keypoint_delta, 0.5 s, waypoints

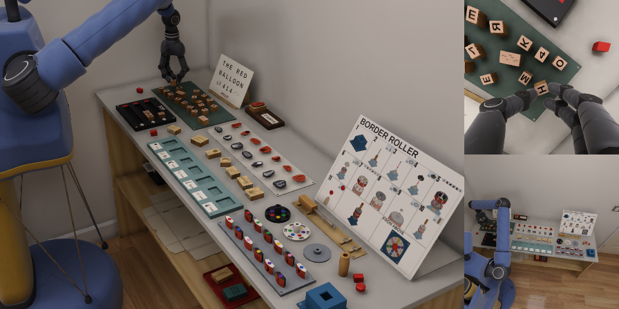R -248 1012 2306, 1 100 0, -88 1 47, 14, tips 0 -19 176, 15 20 179, -15 14 176. Base. Camera 1065, 0 52 85, 100 0 0

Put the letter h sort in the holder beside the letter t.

R472479318485500511503499484t500505498i500490497m500500500 B500500500
